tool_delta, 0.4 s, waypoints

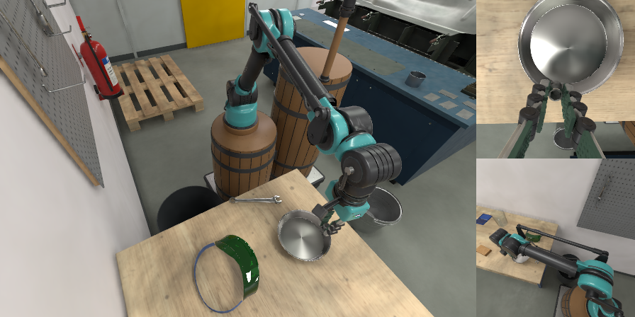R 251 575 268, 0 100 0, -26 0 97, 17. Camera 659, 1 75 66, 100 -2 0

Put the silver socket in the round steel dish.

R550509504500501507483
